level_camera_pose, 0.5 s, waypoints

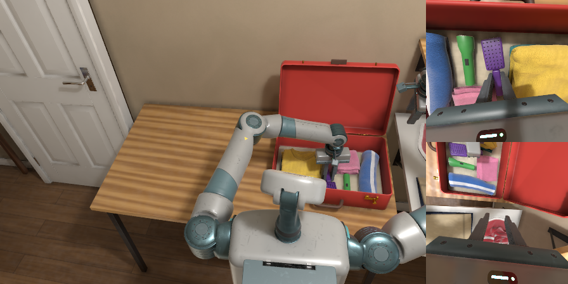R 614 949 976, 8 94 33, 21 -34 92, 45. L 353 1271 962, 0 100 0, -100 0 4, 21. Base. Camera 2050, -8 72 69, 99 11 0
R653737494508594533521466592045 L588818491500600500400500504021 B500500500

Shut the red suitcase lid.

R654737494 L589810490500600500400500505036
